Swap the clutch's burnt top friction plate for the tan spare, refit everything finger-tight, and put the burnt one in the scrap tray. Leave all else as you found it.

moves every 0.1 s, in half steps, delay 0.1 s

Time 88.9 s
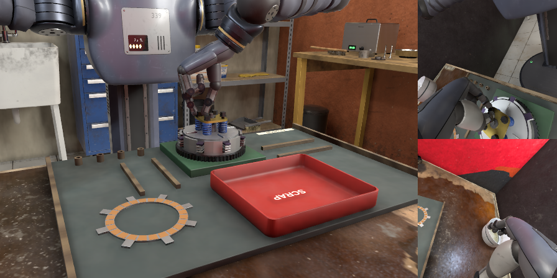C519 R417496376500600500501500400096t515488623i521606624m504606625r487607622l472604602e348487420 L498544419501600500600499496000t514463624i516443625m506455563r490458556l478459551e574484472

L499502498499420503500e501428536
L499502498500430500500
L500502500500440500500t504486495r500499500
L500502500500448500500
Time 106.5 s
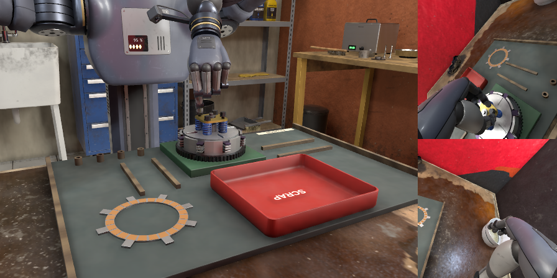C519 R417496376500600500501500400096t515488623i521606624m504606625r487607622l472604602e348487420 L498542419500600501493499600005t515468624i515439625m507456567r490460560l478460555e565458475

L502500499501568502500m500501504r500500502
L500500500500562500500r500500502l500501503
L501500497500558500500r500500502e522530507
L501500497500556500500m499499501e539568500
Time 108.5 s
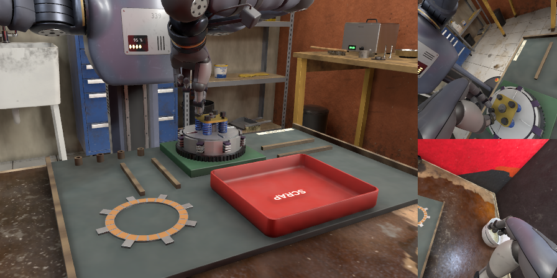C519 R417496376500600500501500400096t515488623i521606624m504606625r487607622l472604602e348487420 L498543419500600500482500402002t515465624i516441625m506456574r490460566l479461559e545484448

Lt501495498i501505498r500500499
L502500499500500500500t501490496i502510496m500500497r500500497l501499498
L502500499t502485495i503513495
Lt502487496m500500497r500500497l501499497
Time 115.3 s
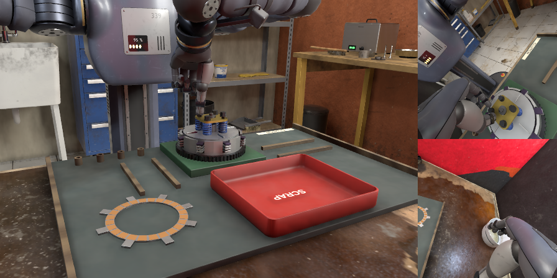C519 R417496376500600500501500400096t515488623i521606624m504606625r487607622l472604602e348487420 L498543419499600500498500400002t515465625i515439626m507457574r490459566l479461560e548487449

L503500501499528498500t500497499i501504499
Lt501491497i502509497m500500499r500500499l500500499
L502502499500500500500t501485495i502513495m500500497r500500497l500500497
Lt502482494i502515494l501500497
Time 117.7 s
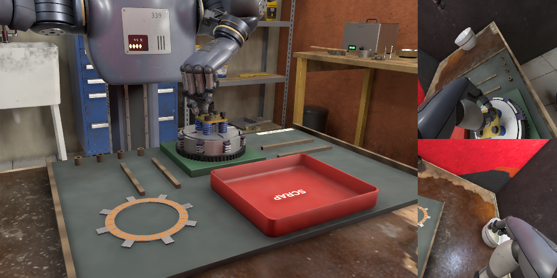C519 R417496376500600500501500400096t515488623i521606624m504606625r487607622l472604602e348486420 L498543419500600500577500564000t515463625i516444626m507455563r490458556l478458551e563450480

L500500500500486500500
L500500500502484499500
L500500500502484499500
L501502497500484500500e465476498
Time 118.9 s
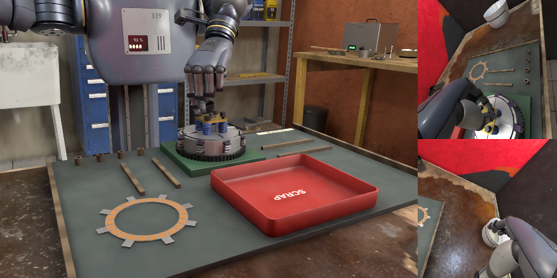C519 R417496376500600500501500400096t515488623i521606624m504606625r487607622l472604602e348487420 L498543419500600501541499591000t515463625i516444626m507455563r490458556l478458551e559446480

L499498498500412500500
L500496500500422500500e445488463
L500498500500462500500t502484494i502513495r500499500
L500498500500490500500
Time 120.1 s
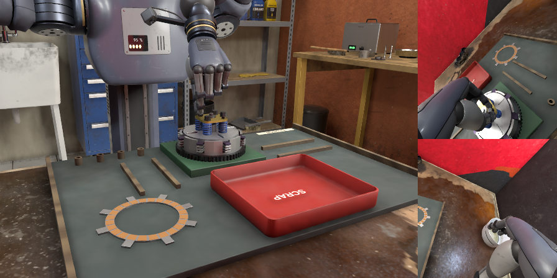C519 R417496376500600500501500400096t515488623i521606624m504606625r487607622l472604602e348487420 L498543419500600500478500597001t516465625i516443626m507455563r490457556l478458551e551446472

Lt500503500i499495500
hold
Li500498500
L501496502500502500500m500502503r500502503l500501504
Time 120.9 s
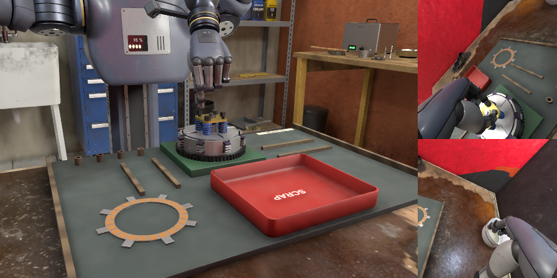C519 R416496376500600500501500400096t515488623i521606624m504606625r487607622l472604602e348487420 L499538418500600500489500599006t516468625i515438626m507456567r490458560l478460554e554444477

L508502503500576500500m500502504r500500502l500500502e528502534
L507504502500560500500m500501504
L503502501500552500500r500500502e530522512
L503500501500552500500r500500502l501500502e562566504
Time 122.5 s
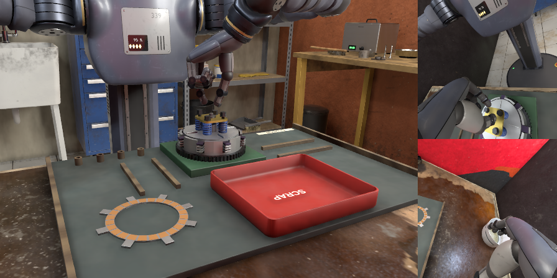C519 R417496376500600500501500400096t515488623i521606624m504606625r487607622l472604602e348487420 L504539421500600500590500456006t515468625i515438626m506457574r490460566l479461560e571487467

L508504503499600498500
L508504503499596498500e445490457
L508504503499586496500e450460470
L505502502499568496500e459448481
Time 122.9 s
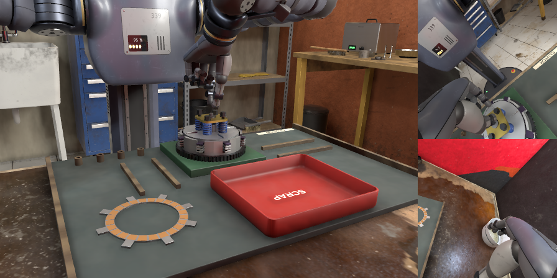C519 R417496376500600500501500400096t515488623i521606624m504606625r487607622l472604602e348487420 L505540422498600500527501404006t515468625i515438626m506457574r490460566l479461560e559488456

L503500503499538498500
hold
hold
hold
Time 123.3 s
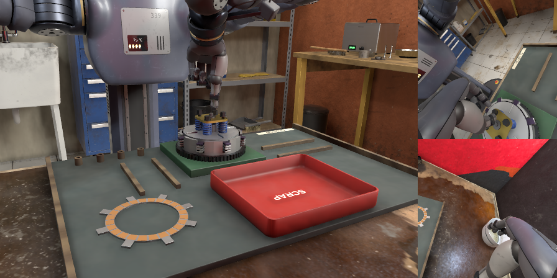C519 R416496376500600500501500400096t515488623i521606624m504606625r487607622l472604602e348487420 L506540423500600500495500400006t515468625i515438626m506457574r490460566l479461560e554482453

L500514500500506500500e494500496
L500526500500510500500t500495500i500505500
L500520500t500494500i500506500
L500508500500502500500i501506500
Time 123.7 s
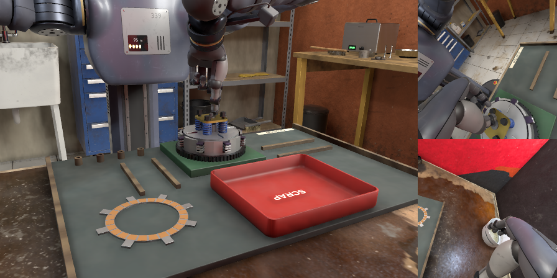C519 R416496376500600500501500400096t515488623i521606624m504606625r487607622l472604602e348487420 L506542423500600500492500400005t515468625i515438626m506457574r490460566l479461560e553482453

Lt500501500i501505500
Lt500495498i501507497r500500499
Lt501490496i502512495m500500497r500500497l500500497
Lt502485495i503515494
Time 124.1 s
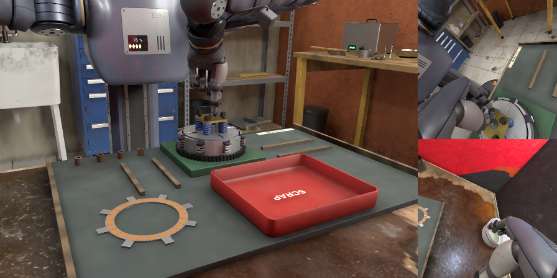C519 R416496376500600500501500400096t515488623i521606624m504606625r487607622l472604602e348487420 L506544423500600500490500400000t515464624i516443627m506457574r490460566l479461560e553483453

Lm500500497r500500497
Lm500500497r500500497l501499498
Lm500500497r500500497l501499498
Lm500500497r500500497l501499498
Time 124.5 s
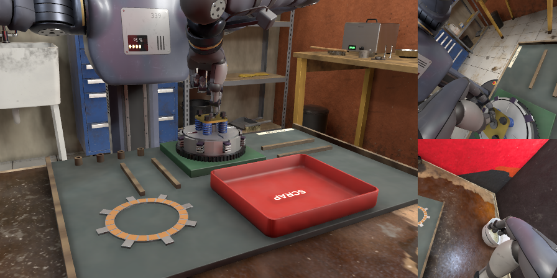C519 R416496376500600500501500400096t515488623i521606624m504606625r487607622l472604602e348487420 L506544423500600500490500400000t516463624i517443626m506457570r490460562l479460556e553483453

L502502499500494500500m500500497r500500497l500500498
L502502499500456500500
L502502499500416500500i501515494m500500497r500499497l500500498e543504529
L502504499500398500500
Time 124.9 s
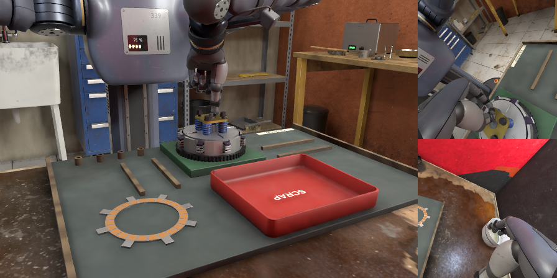C519 R416496376500600500501500400096t515488623i521606624m504606625r487607622l472604602e348487420 L506544423500600500496500400000t516463624i518443626m506457567r491460559l479460554e555484454

L500502500500394500500e562500551
L500502500498394501500t505487496m500499498r499499499l500499498
L499502498499394503500e565490569
L499502498501394502500
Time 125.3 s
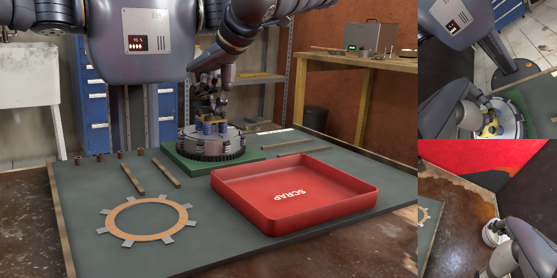C519 R417496376500600500501500400096t515488623i521606624m504606625r487607622l472604602e348487420 L506544423501600500573499432000t513463624i516444626m506456565r490459557l479459552e568483464

L501504497500394500500i502514494m500499499r500498499e549476573
L501504497498396501500
L501504497498398501500e526448567
L503504497499408503500i502512495
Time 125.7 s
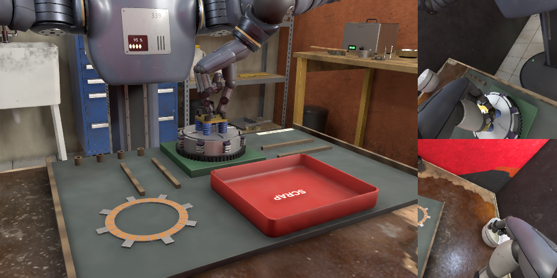C519 R416496376500600500501500400096t515488623i521606624m504606625r487607622l472604602e348487420 L506544423501600500600499504000t514464624i516445625m506455563r490457556l478459551e578478479

L501502497498420501500e483414534
L501502497500430500500
L502502499500450500500e446404505
L502502499498468501500
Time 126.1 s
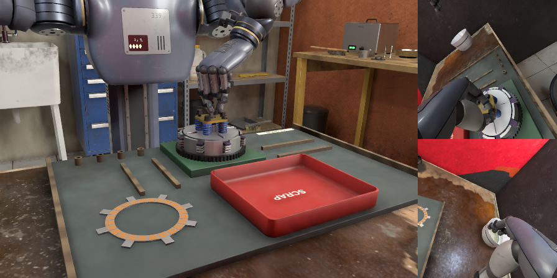C519 R417496376500600500501500400096t515488623i521606624m504606625r487607622l472604602e348487420 L506544422500600500582499557000t515464624i516444625m506455563r490457556l478459551e575460487

L501502497499474498500e440430493
L502502499499474498500e434436491
L502502499500476500500e450456493
L502502499502476499500e481484496
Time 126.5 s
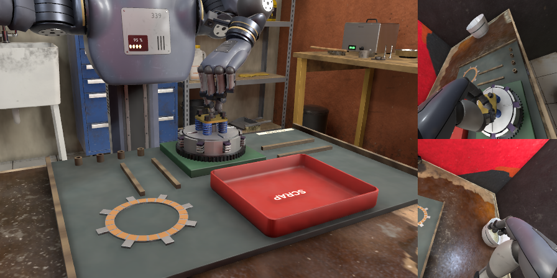C519 R417496376500600500501500400096t515488623i521606624m504606625r487607622l472604602e348487420 L506544422500600500562500578000t515464624i516444625m506455563r490457556l478459551e562445486

L502502499502476499500
L502502499499474498500
L502504499499456498500t504485495i502512496
L502504499500432500500
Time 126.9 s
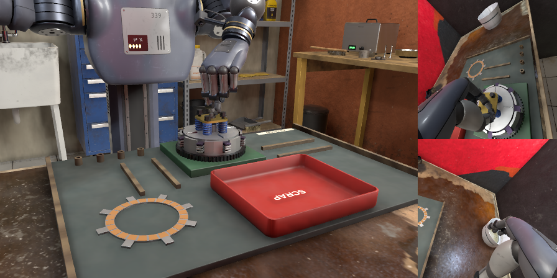C519 R417496376500600500501500400096t515488623i521606624m504606625r487607622l472604602e348486420 L506544423500600501547499588000t515464624i516444625m506455563r490457556l478459551e563445486

L504502499500416500500e495522465
L503502497499406498500
L501502497499398498500e429486433
L501502497499394498500
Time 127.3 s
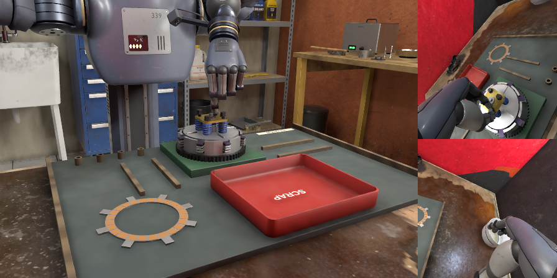C519 R417496376500600500501500400096t515488623i521606624m504606625r487607622l472604602e348487420 L506544422499600501490499599000t516463624i516444625m506455563r490457556l478459551e562450480

L501502497499394498500
L502502499501394497500e458546428
L502502499502394499500e486580428
L504502499502396499500
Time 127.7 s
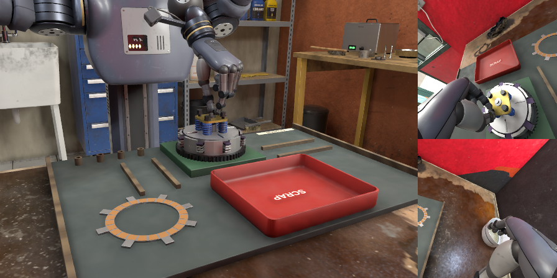C519 R416496376500600500501500400096t515488623i521606624m504606625r487607622l472604602e348487420 L506544422499600499422500562000t515464624i516444625m506455563r490457556l478459551e549452465

L503502501502396499500e456526457
L501502502502394499500e458516469
L500502500502422499500t503490497i501507498e464498484
L502500499502502499500t500498499i500502499
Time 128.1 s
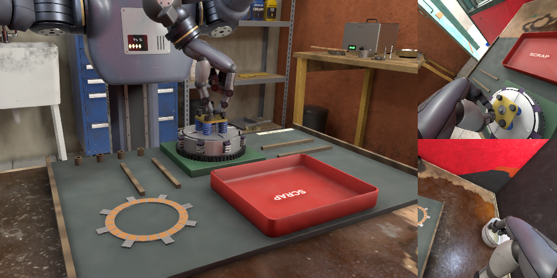C519 R416496376500600500501500400096t515488623i521606624m504606625r487607622l472604602e348487420 L506544422500600499401499488000t515464624i516444625m506455563r490457556l478459551e542460456

L502498499502574499500t500502500i500499500e515474522
L501498502502606499500t500503500i500498499
L501496502502610499500t500503500i500497500e565500537
L500496500502610499500t500503500
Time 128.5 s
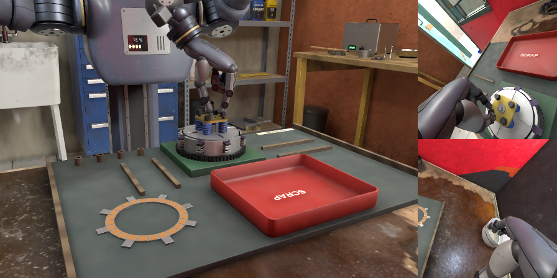C519 R416496376500600500501500400096t515488623i521606624m504606625r487607622l472604602e348487420 L506543422500600500401500513002t515466624i516443626m506455563r490457556l478459551e543455459

L500496500501610502500
L500496500498608501500t500501500i499498500m500502503r500501504l500500502
L500498500498608501500t500499500m500501504l500501503e586520574
L501500502500606500500m500501507r500502507l501502506
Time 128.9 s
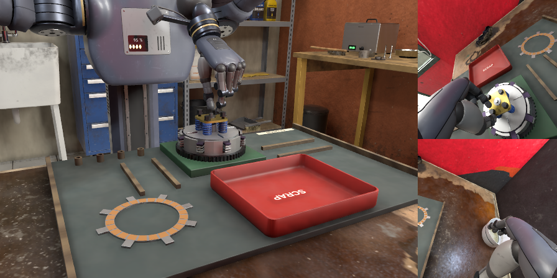C519 R417496376500600500501500400096t515488623i521606624m504606625r487607622l472604602e348487420 L506543422500600500452500588007t515469625i516440625m506455563r490457556l478459551e562458471

L500500500500600500500i500499500r500501504l500501503
L500500500501584502500m500500503r500499503e542516555
L500500500501570502500m500500502r500500502l500500502
L500500500500566500500m500500502
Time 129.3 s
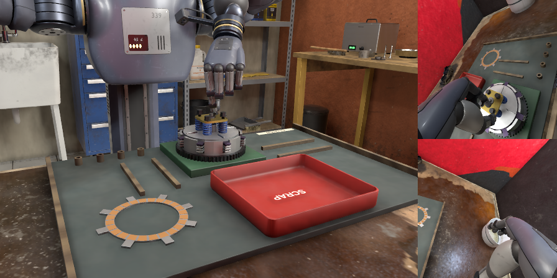C519 R417496376500600500501500400096t515488623i521606624m504606625r487607622l472604602e348486420 L506543423500600501524499597006t515468625i516439625m507456570r490459563l478460556e575462485

L501498497500562500500
L501498497498558501500m500500502r500500502l500500502e523540509
L499500498498558501500m500500502r500500502e532574501
L502502499500560500500r500501501e529588493
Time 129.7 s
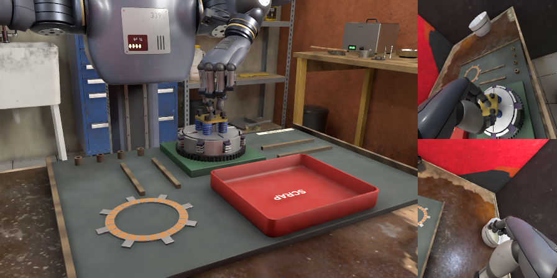C519 R416496376500600500501500400096t515488623i521606624m504606625r487607622l472604602e348487420 L506542422501600500565499576006t515468625i516438625m507456572r490459564l478460558e579466489

L503500501500568500500m500500502r500501501e519594482
L501500502500578500500l501501501
L501502502500588500500
L498502501500600500500
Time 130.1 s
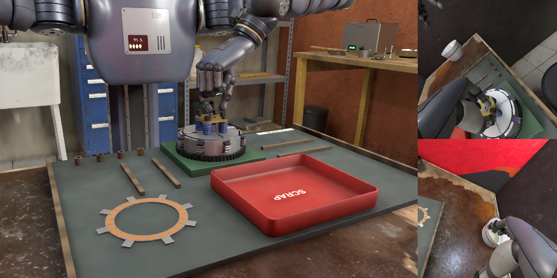C519 R417496376500600500501500400096t515488623i521606624m504606625r487607622l472604602e348486420 L506542422500600500594500534006t515468625i516438625m507456574r490460566l478461559e583484485

L498500501500606500500e456530425
L498500501500608500500
L500502500499610498500e435504420
L500504500499610498500
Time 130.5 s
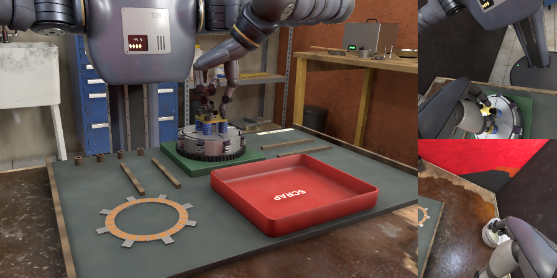C519 R417496376500600500501500400096t515488623i521606624m504606625r487607622l472604602e348486420 L506542423500600500591500458006t515468625i516438625m507456574r490460566l479461560e575492470

L500502500499610498500e433498436
L502504499499610498500e431480443
L502504499499610496500t500494500i500504500e429442454
L502504499499610496500e436436467
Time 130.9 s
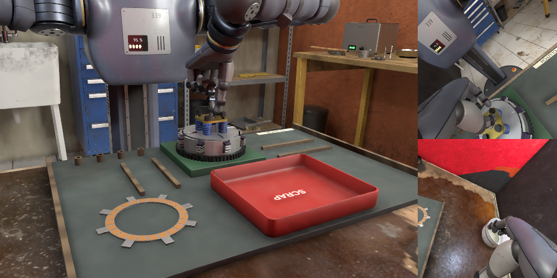C519 R417496376500600500501500400096t515488623i521606624m504606625r487607622l472604602e348486420 L506543423498600500529501404006t515468625i516438625m507456574r490460566l479461560e560491456

L500502500499592496500i500505500
L500502500499550496500t498502500i500505500
Lt498497499i500502499
Lt498492497i501507497m500500498r500500498l500499499
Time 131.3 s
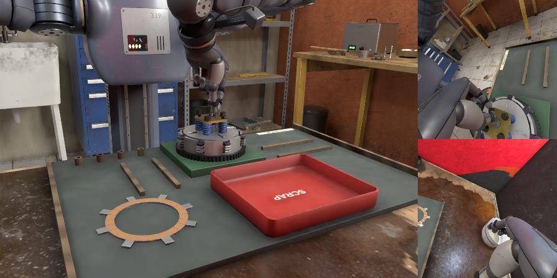C519 R416496376500600500501500400096t515488623i521606624m504606625r487607622l472604602e348487420 L506543423499600500468500405000t517464625i516442626m507456574r490460566l479461560e551483451

L500502500499500498500t499486495i502511495m500500497r500500497l500500497
L500502500t500484494i502513495l501500497
L500502500500484500500t500485495m500500497r500500497l501500497e507494506
L501502502498440501500m500500497r500500497l501499497
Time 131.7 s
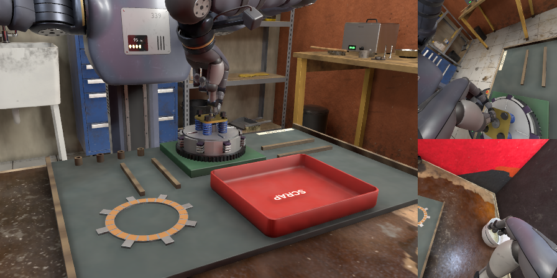C519 R416496376500600500501500400096t515488623i521606624m504606625r487607622l472604602e348487420 L506544422500600500467500406000t517463624i516443625m507456572r490460564l479461557e550483451

L501502502498404501500m500500497e542506525
L500502500500392500500m500500497r500500497l500500498
L500502500500390500500m500500497r500500497l500500498e559504544
L500502500500390500500
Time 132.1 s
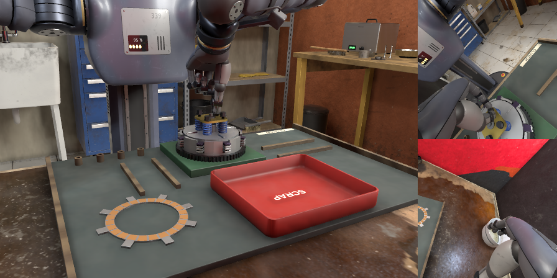C519 R417496376500600500501500400096t515488623i521606624m504606625r487607622l472604602e348487420 L506544423500600499527499404000t516463624i516443625m507456569r491460561l479460555e558484456

L500502500501390502500t501486495m500500497r500499497l500499498e568494566
L500502500499390503500
L499502498498392501500m500500497e556480575
L499500498498392501500m500499498r499499499l500499499
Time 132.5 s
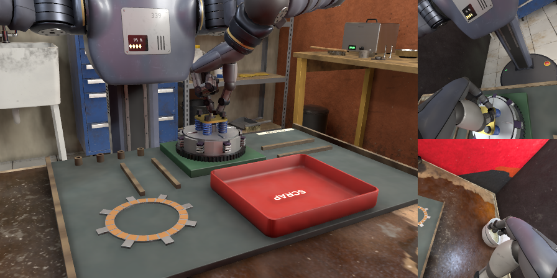C519 R417496376500600500501500400096t515488623i521606624m504606625r487607622l472604602e348487420 L506544423501600500584500446000t516463624i516443625m507456566r491460558l479460552e572483470

L499502498498394501500e534456573
L499502498498404501500
L501502497498414501500m500500499r500498499e492424540
L501500497500434500500
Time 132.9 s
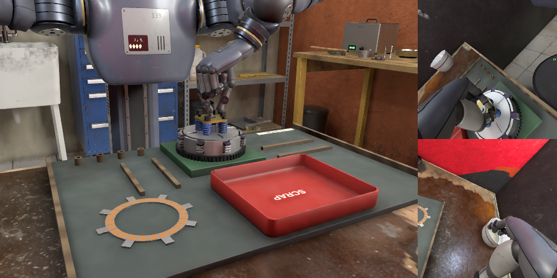C519 R417496376500600500501500400096t515488623i521606624m504606625r487607622l472604602e348487420 L506544423501600500595499532000t516463624i516443625m507455563r490459557l478459551e579473484

L499500498500458500500
L501502497500470500500
L501502497500474500500e463442499
L499502498499474498500
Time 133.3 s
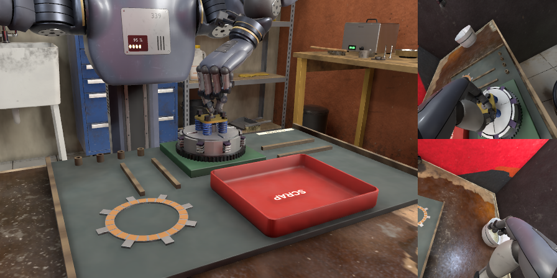C519 R417496376500600500501500400096t515488623i521606624m504606625r487607622l472604602e348487420 L506544423500600501576500565000t516463624i516443625m507455563r490457556l478459551e575459488

L501500497499474498500
L501500497500474500500e439436491
L501502497500474500500e450454493
L500502500502472499500e484486498
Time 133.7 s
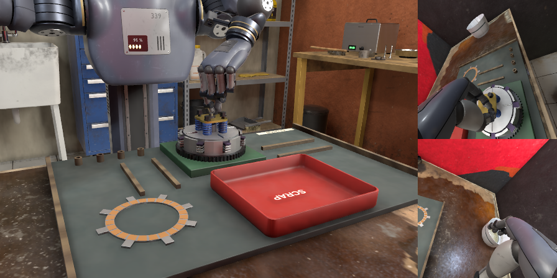C519 R416496376500600500501500400096t515488623i521606624m504606625r487607622l472604602e348487420 L506544422500600500564500577000t517463624i516444625m507455563r490457556l478459551e563445487

L500502500502460499500e532532501
L501502497500452500500t502485495e556560496
L503502497498448501500
L503500497499442498500
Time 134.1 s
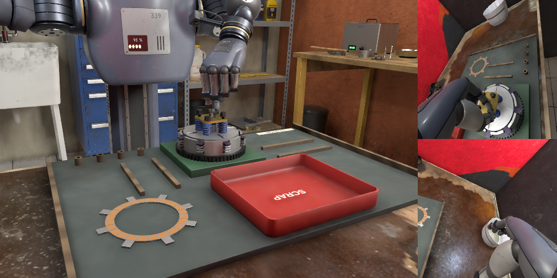C519 R416496376500600500501500400096t515488623i521606624m504606625r487607622l472604602e348487420 L505544423500600501538499592000t516463624i516444625m507455563r490457556l478459551e566449486

L503502497501422497500
L501502497500402500500
L502500499500392500500e424486430
L504502499500390500500
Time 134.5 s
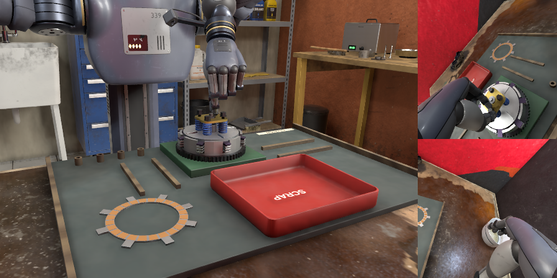C519 R416496376500600500501500400096t515488623i521606624m504606625r487607622l472604602e348487420 L506544422499600501482499598000t517463624i516444625m507455563r490457556l478459551e563452478

L501500497499390498500e424506430
L502500499501390497500e453546428
L502502499502390499500
L503502501503388501500
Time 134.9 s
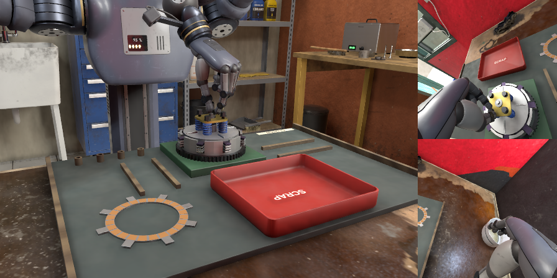C519 R416496376500600500501500400096t515488623i521606624m504606625r487607622l472604602e348487420 L506543422500600499415500553000t517464624i516444625m507455563r490457556l478459551e548454463

L503500501502388499500
L501500502502406499500t501488496i501508497e465510477
L501500502500482500500t500496499i500503499
L501498502501564502500t500501500i500499500e512476521
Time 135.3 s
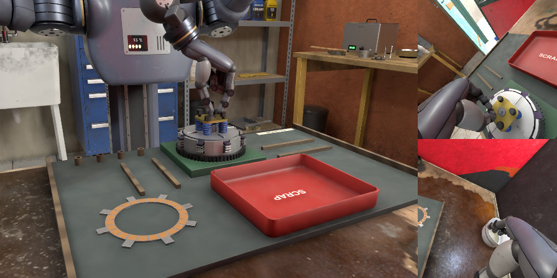C519 R416496376500600500501500400096t515488623i521606624m504606625r487607622l472604602e348487420 L506543422500600500403500477000t517464624i516444625m507455563r490457556l478459551e540459455

L503496501503602501500t501503500i500498500
L503496501502608499500t500504500i500498500
L500496500500610500500e578510543
L498498501500610500500
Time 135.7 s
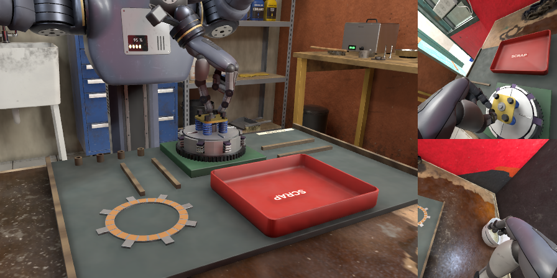C519 R416496376500600500501500400096t515488623i521606624m504606625r487607622l472604602e348487420 L506543422500600500408500539003t517467625i516442625m507455563r490457556l478459551e546455461

L500498500500608500500t499501500m500500502r500501502l500501502
L500498500500608500500t499500500i500498500m500501507r500502506l500501503e589518575
L498498501499606503500m499500506r500501505l500501503
L500498500499602503500t499500500m499503506r500501503l501501505e570524576
